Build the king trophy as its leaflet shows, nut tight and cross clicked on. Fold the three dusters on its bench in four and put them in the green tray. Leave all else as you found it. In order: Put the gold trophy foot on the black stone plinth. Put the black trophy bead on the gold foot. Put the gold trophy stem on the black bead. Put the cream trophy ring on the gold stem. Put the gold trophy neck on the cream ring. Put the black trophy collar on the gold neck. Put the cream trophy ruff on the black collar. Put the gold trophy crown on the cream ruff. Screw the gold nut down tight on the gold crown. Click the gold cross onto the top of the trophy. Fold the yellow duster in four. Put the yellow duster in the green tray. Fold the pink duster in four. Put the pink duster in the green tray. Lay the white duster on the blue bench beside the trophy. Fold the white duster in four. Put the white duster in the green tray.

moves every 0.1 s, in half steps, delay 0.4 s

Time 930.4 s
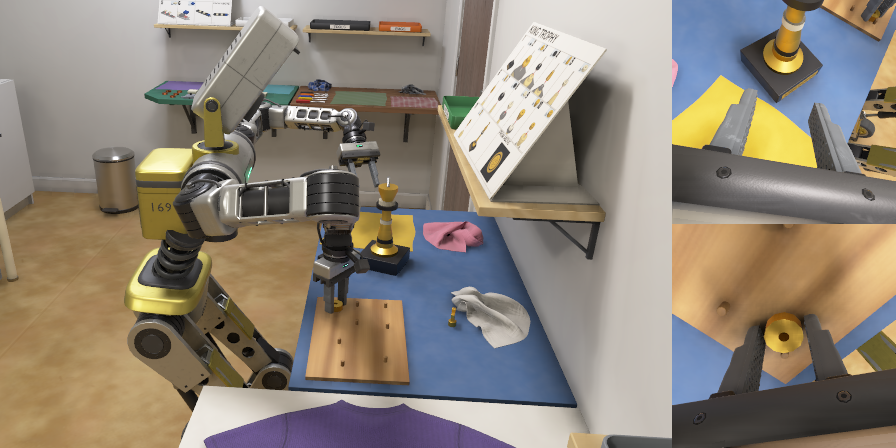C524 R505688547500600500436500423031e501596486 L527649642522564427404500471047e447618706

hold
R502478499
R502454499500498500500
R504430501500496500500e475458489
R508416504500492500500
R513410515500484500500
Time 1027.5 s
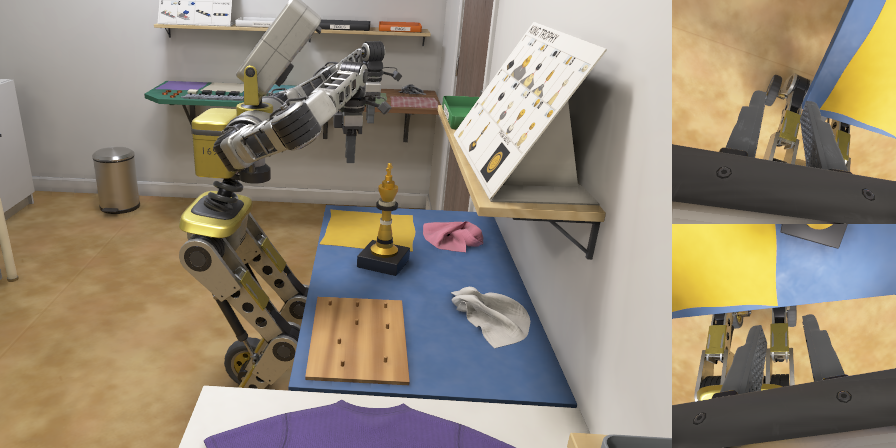C524 R512625624500600500500500400033e477587563 L536626727500600500499500400032e507603785

B501500471
B501500477
L498500501 B500500482
L499500503 B500500488
B500500494
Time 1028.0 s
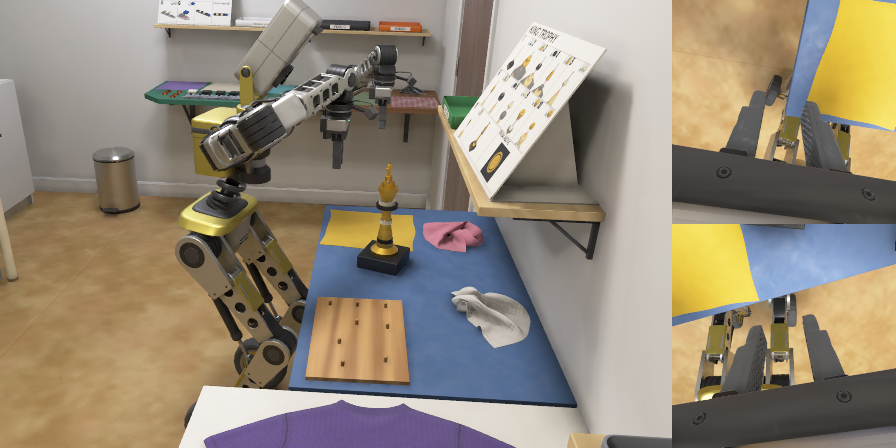C524 R504625614500600500484500401033e461587559 L543626712500600500484500401032e523603774

hold
hold
hold
R501502502 L499502498
R499512509 L498518486
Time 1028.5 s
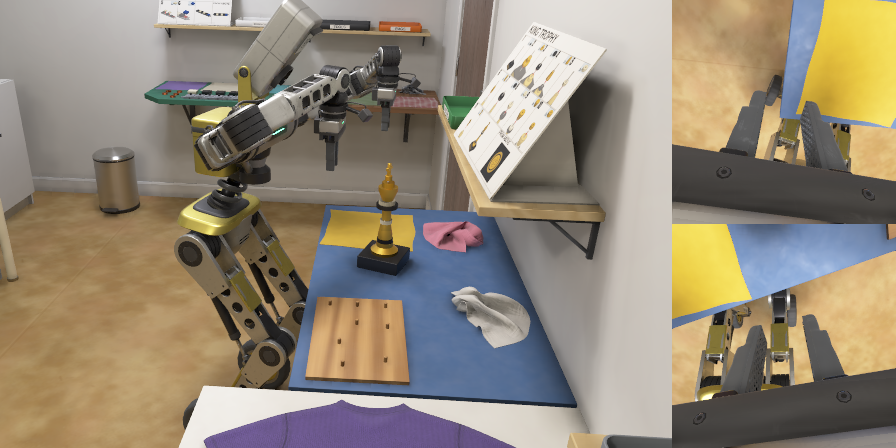C524 R502626612500600500481500402033e457587558 L544626709500600500481500402032e526603771

R497526516 L497536472500498500500e504492492
R497538524500498500500 L497556457500496500500
R498548532 L495568447500496500500
R497552535500498500500 L494576443
R497552535500498500500 L496576442500496500500
R497550535 L497572440
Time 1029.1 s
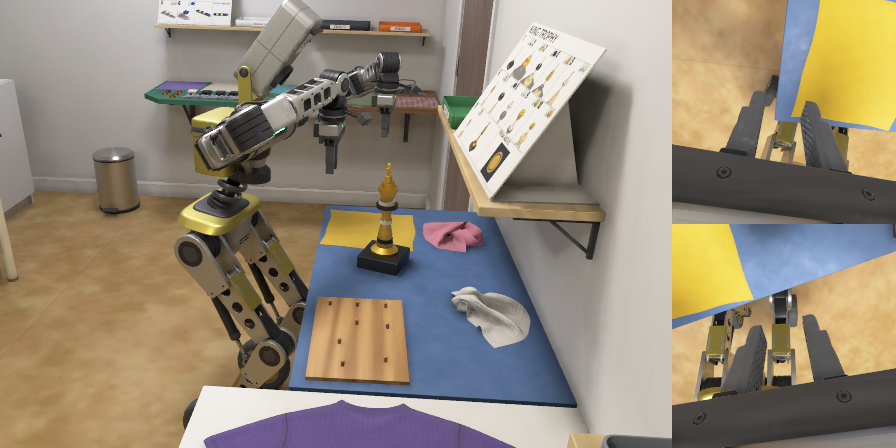C524 R501631615500600500482500402033e459588558 L543633703500600500482500402032e528603769

R497552535500498500500 L500568437498498501500
R497552535 L507562430498498501500
R497552535502498499500 L513554424
R498550532502498499500 L520544420499498498500e529506427
R498550532 L526534418
